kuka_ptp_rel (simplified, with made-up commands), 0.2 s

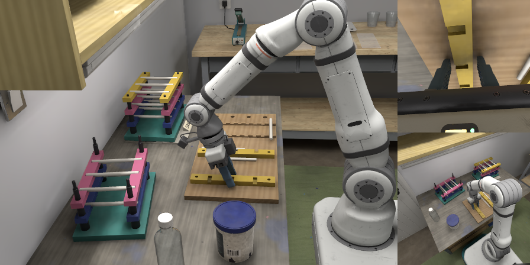R joints 11 15 121 -4 63 -9, 400 -82 33, -34 0 -94, 0 -100 0, 42. Torso joints 276. Base. Camera 307 855 706, 16 -86 -49, -99 -15 -6

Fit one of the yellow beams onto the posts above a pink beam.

PTP_REL {A1 -0.03, A2 0.06, A3 0.00, A4 -0.07, A5 0.03, A6 0.10}
GRIP(2.4)
